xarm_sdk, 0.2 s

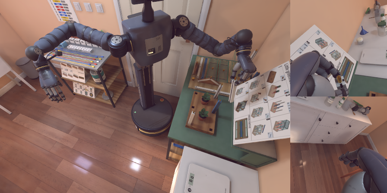R 160 -620 358, 0 0 -100, 100 0 0, 96, tips 15 -12 123, 21 106 124, 4 106 125, -13 107 122, -28 104 102. L 581 219 365, 13 -33 -94, -96 18 -20, 5, tips 17 -32 124, 17 -59 125, 7 -45 63, -10 -43 56, -22 -42 51. Base. Camera 835 -378 913, -58 22 -79, 44 89 -8
right.set_servo_cartesian([160.4, -620.2, 357.8, -179.9, 0.1, 90.1])
right.set_gripper_position(850)
right.move_thumb(15.0, -12.1, 123.0)
right.move_index(21.1, 105.7, 124.2)
right.move_middle(4.0, 106.4, 125.3)
right.move_ring(-12.5, 106.7, 121.6)
right.move_little(-28.2, 104.4, 102.2)
left.set_servo_cartesian([581.4, 219.2, 365.4, -168.1, -17.0, -103.9])
left.set_gripper_position(45)
left.move_thumb(16.7, -32.0, 124.3)
left.move_index(16.9, -59.3, 125.5)
left.move_middle(6.8, -44.8, 62.8)
left.move_ring(-10.5, -43.2, 55.5)
left.move_little(-22.1, -41.7, 50.8)
base.move(0.0, 0.0, 0.0)

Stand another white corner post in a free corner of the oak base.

right.move_thumb(14.9, -12.0, 123.1)
right.move_index(21.1, 105.6, 124.3)
right.move_ring(-12.6, 106.7, 121.6)
left.set_servo_cartesian([595.4, 177.2, 349.3, -167.0, -16.0, -113.7])
left.set_gripper_position(0)
left.move_thumb(18.9, -49.9, 118.3)
left.move_index(18.8, -43.2, 119.5)
left.move_middle(6.8, -45.0, 63.4)
left.move_ring(-10.7, -43.5, 55.3)
left.move_little(-21.6, -41.7, 50.8)
base.move(-0.1, 0.0, 0.0)
